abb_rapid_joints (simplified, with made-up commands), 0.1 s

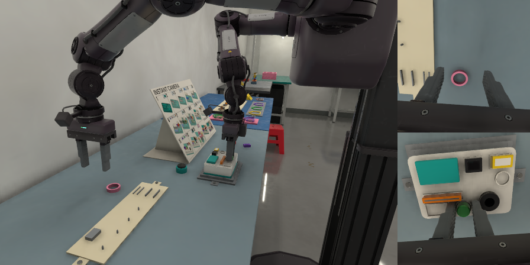R joints 91 4 -123 111 -59 -11 14, 296 3 63, 0 0 -100, 0 -100 0, 23. L joints 94 29 -124 59 -63 19 33, 605 288 107, 0 -1 -100, 100 0 0, 56. Torso joints 750. Base. Camera 178 774 391, 27 -91 -31, -95 -30 3
T_ROB_R: MoveAbsJ [91.0,3.9,-122.5,111.4,-59.4,-10.9,14.4], v10, fine, tool0;
T_ROB_R: g_MoveTo 23.2;
T_ROB_L: MoveAbsJ [93.6,29.2,-124.2,59.0,-62.5,18.8,33.4], v10, fine, tool0;
T_ROB_L: g_MoveTo 55.6;
Set_torso [750.0];
Set_base [0.0,0.0,0.0];

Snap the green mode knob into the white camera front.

T_ROB_R: MoveAbsJ [92.1,4.3,-121.5,112.8,-60.3,-10.1,15.2], v60, fine, tool0;
T_ROB_R: g_MoveTo 22.7;
T_ROB_L: MoveAbsJ [93.7,29.3,-124.2,59.1,-62.5,18.8,33.4], v10, fine, tool0;
Set_base [0.0,-0.1,0.0];
